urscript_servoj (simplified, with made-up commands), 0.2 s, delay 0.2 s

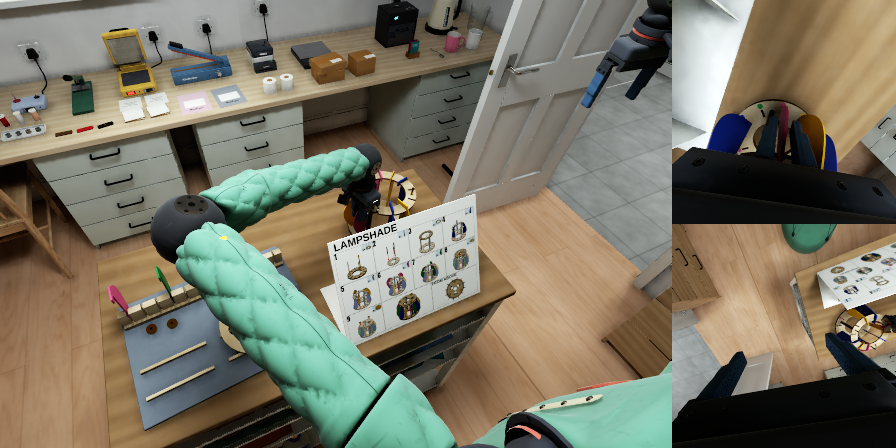R joints 144 63 -121 113 -63 98 -135, 630 -393 536, 0 0 -100, 0 100 0, 110. L joints 95 32 -109 97 92 -72 -5, 805 84 119, 0 -1 -100, 93 36 0, 18. Torso joints 750. Base. Camera 107 410 970, 61 -22 -76, -31 -95 3
right: servoj([2.5180, 1.1063, -2.1200, 1.9646, -1.0968, 1.7177, -2.3616])
right: rq_move(0)
left: servoj([1.6554, 0.5583, -1.9056, 1.6850, 1.6046, -1.2616, -0.0920])
left: rq_move(213)
set_torso([0.750])
set_base([0.000, 0.000, 0.0000])

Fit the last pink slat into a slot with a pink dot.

right: servoj([2.5177, 1.1071, -2.1203, 1.9654, -1.0975, 1.7171, -2.3616])
left: servoj([1.6714, 0.5596, -1.9058, 1.6904, 1.6176, -1.2675, -0.0920])
set_base([0.000, 0.000, -0.0001])
